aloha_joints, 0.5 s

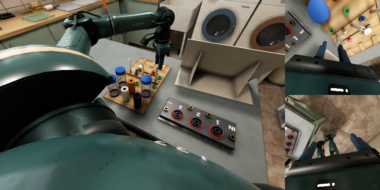R joints 0 122 12 124 -58 81 -122, 327 -336 294, 1 -1 -100, -38 -92 1, 110. L joints 84 65 -82 89 -92 92 -5, 479 400 158, -1 -1 -100, 47 88 -1, 37. Torso joints 435. Base. Head 50 49. Camera 80 59 520, 42 50 -76, 76 -65 0
[1.459, 1.139, -1.434, 1.552, -1.609, 1.610, -0.079, 0.34, -0.004, 2.129, 0.207, 2.164, -1.015, 1.413, -2.138, 1.00, 0.435, 0.000, 0.000, 0.000, 0.865, 0.859]

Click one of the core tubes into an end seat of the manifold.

[1.441, 1.117, -1.437, 1.456, -1.630, 1.583, -0.064, 0.34, -0.004, 2.129, 0.208, 2.163, -1.015, 1.413, -2.138, 1.00, 0.435, 0.000, 0.000, 0.000, 0.863, 0.859]
